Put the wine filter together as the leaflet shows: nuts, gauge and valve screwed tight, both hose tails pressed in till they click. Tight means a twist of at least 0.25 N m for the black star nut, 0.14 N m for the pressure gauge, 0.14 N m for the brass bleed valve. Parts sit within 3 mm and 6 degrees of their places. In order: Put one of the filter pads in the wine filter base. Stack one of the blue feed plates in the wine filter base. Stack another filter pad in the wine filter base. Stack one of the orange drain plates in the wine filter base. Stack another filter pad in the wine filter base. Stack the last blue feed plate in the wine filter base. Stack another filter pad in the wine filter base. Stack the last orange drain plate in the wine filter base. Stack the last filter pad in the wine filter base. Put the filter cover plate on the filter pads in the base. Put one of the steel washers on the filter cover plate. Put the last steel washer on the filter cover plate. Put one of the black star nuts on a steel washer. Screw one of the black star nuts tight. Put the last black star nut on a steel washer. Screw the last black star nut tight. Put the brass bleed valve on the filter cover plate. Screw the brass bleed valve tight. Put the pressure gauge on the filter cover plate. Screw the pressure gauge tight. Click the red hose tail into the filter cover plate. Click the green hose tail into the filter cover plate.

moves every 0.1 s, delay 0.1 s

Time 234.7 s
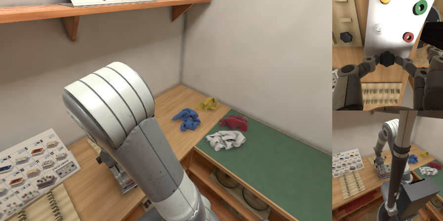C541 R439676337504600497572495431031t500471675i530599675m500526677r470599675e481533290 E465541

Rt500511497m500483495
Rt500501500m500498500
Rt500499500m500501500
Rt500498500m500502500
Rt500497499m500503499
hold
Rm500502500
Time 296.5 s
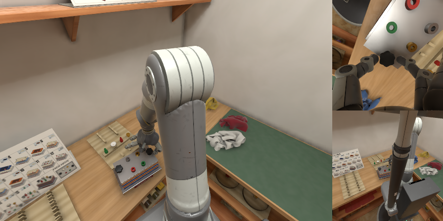C541 R476676363495600502405494530043t500466676i530624657m500532678r470624657e506531305 E465541

R500500500500452500500
R500500500500450500500
R500500500500449500500
R500500500500448500500
R500500500500447500500
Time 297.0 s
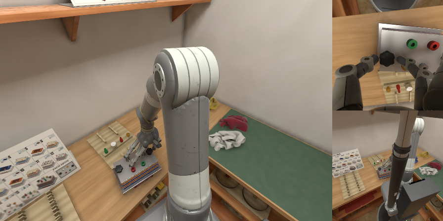C541 R476676363496600496427495432043t500466676i530624657m500532678r470624657e509532309 E465541

R500500500500447500500
R500500500500451499500
R500500500500470500500
R500500500500490500500
hold
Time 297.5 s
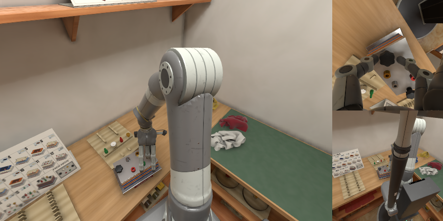C541 R476676363500600495506495400043t500466676i530624657m500532678r470624657e512533312 E465541

hold
Rt500508500m500492500
Rt500502499m500496499
Rt500509498i500496504m500487497r500496504
Rt500515495i500493506m500478492r500493506
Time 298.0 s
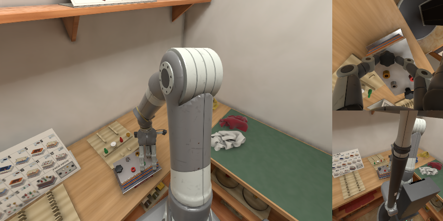C541 R476676363501600495507495400035t500469676i530624657m500528678r470624657e512533312 E465541

Rt500520493i500493506m500472489r500493506
Rt500519494i500492506r500492506
R500500500500512500500t500520493i500492506m500472489r500492506
R500500500500534500500t500520494i500492506r500492506
R500499500500549500500i500492505r500492505
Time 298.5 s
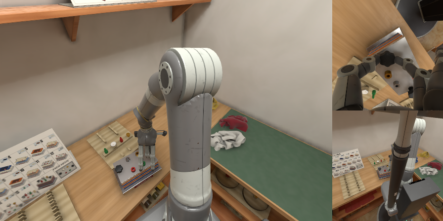C541 R476676363500600495492495400030t500471675i530613667m500525677r470613666e511533312 E465541

R500499500500553500500i500493505r500492505
R500500499500552500500i500495503r500493504
R500500499500551500500i500496502r500493504
R500500500500550500500i500499500r500494503
R500500500500549500500i500498501r500495502
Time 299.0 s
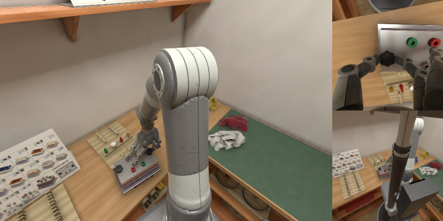C541 R476676363496600497417495445030t500471675i530604672m500525677r470603673e508532308 E465541

R500500500500548500500i500496502r500496502
R500500500500547500500r500496502
R499500500500546500500
R499500500500546500500i500497501
R499500500500546500500
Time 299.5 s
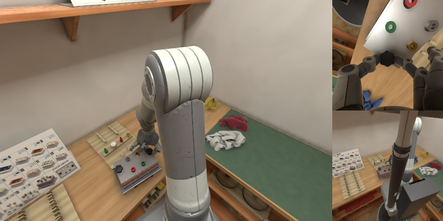C541 R476676363495600502409495542030t500471675i530600674m500525677r470596676e505531305 E465541

R499500500501546500500i500497501r500499500
R500500500501546500500i500497501
R500500500500546500500
R499500500500546500500
R500500500500546500500
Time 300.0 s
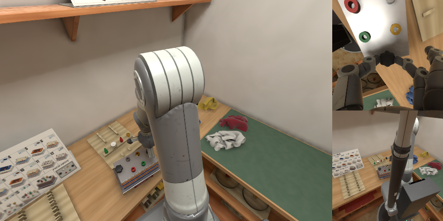C541 R476677363499600505477495597030t500471675i530595676m500525677r470595676e501531302 E465541

R500500501500546500500
R500500501500546500500
R500499500501546500500
R500499500501547500500
R500500501500549500500
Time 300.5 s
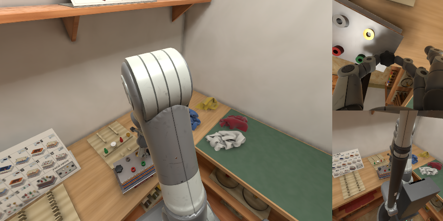C541 R476676363503600504562495579030t500471675i530595676m500525677r470595676e496531301 E465541

R500500501500551500500
R500499500500548500500
R500499500500541500500
R500500500500536500500
R500500500500534500500
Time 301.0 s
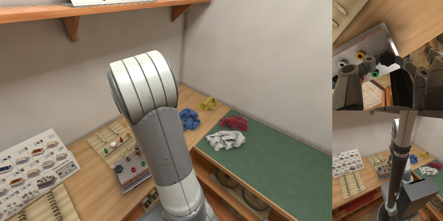C541 R476677363505600500600495503030t500471675i530595676m500525677r470595676e491532301 E465541

R501499500500534500500
R501499500500534499500
R501500500500526499500
R501500500500512500500
R501499501500504500500
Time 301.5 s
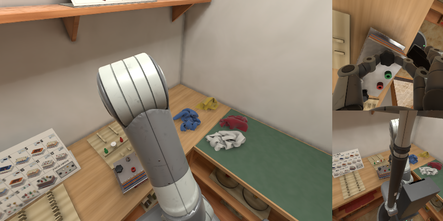C541 R476677363505600497587495450030t500471675i530595676m500525677r470595676e487534301 E465541

hold
hold
R501500501500516500500
R501500500500532500500
R501499500500537500500e497501499
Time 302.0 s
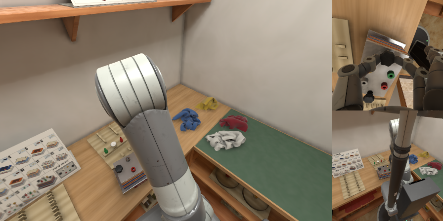C541 R476677363504600496577495436031t500471676i530595676m500525677r470595676e486534301 E465541

R502499501500535500500
R502500501500522500500
hold
hold
Rt500515495m500478492
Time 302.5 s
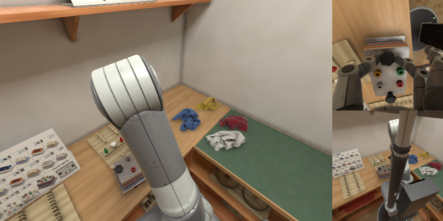C541 R476676363502600495547495412031t500471676i530595676m500526677r470595676e485534300 E465541

Rt500505499m500492498
Rt500499500m500501500
Rt500498500m500502500
Rt500497500m500503500
Rt500497500m500503500
hold
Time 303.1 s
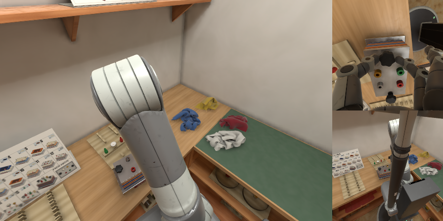C541 R476676363502600495546495411038t500467676i530595676m500529678r470595676e484534300 E465541

Rt500498500
Rt500499500i500505497m500501500r500505497
Ri500516492m500501500r500516491
Ri500517491m500501500r500520488
Ri500519488m500501500r500519488
Ri500514490r500515490
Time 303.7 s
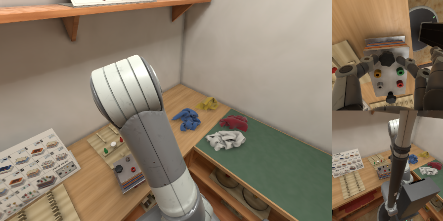C541 R476676363502600495546495411042t500466676i530608669m500531678r470608669e484534300 E465541

R500499500i500511491
R500494500r500506495
R500487500i500503497
R499478500500494500500i500502498
R498473502500487500500
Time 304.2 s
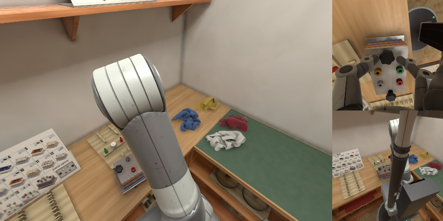C541 R476674363502600495546495411043t500466676i530623658m500532678r470624658e486533299 E465541

R495473506500477499500
R491476510500469499500
R487480514500466500500
R484483517500465500500
R481487521500465499500
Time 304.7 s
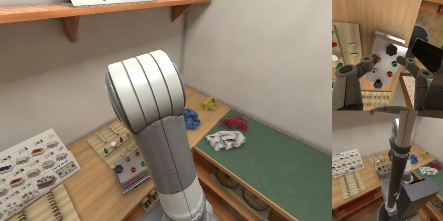C541 R472660367504600497581495442043t500466676i530624657m500532678r470625657e493530294 E465541

R478491524500465499500
R475496527500466500500
R474499528500466500500
R474501530500465500500
R473504530500465501500
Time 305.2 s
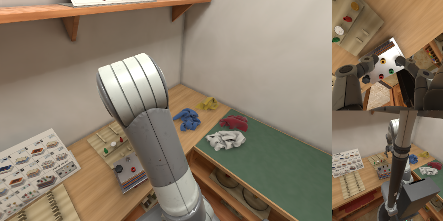C541 R460655381506600501600494506043t500466676i530624657m500532678r470625657e486534302 E465541

R472508530500465501500
R473511530500465501500
R474514529501465501500
R475517528501465501500
R477520526501466501500
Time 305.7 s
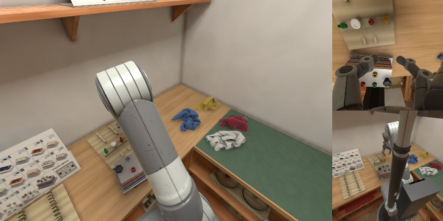C541 R445660397505600503573494568043t500466676i530624657m500532678r470625657e477544316 E465541

R479522524501466501500
R482525521501465501500
R485527517501465501500
R488529513501466501500
R491530510501469501500
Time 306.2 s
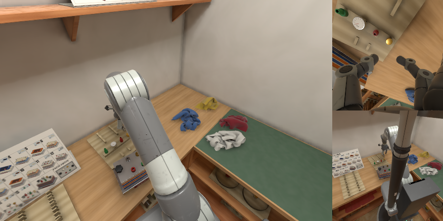C541 R433673410501600505514495599043t500466676i530624657m500532678r470625657e474555331 E465541

R496532505501479500500
R499531502501489500500
R500519500500495501500
R500506499500499501500
hold
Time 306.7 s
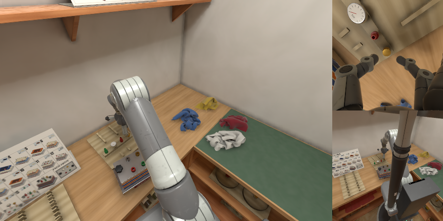C541 R431689413499600505478495597043t500466676i530624657m500532678r470625657e473564339 E465541

hold
hold
hold
R501499501
hold
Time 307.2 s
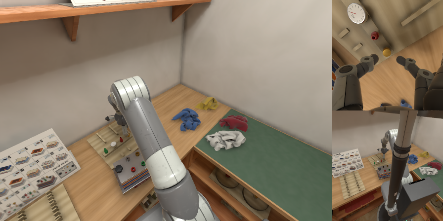C541 R431689413499600506479494598043t500466676i530624657m500532678r470625657e473563339 E465541

hold
hold
R500510501500486500500t500502500m500498500
R500519501500473500500t500509498i500496504m500488497r500496503
R501522501500481500500t500503499i500500501m500497499r500499500
R501519500500494500500t500510498i500496504m500487497r500496503
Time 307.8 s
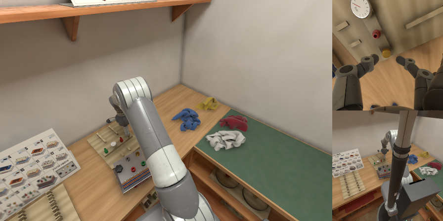C541 R431693413498600505459494591038t500468676i530624657m500529677r470624658e475566342 E465541

R499513499t500499501i500501499m500503502r500503498
R499508500i500502498
R500505500
R501503500i500503497
Ri500503497
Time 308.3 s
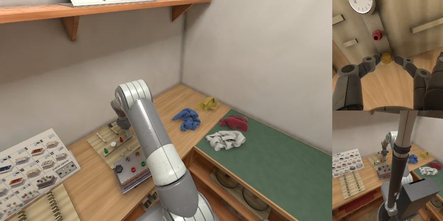C541 R431699413497600505455494589033t500470676i530622659m500527678r470625657e474569344 E465541

Ri500504497
Ri500504496
Ri500502498
Rt500504500m500495500
Rt500508500m500493500
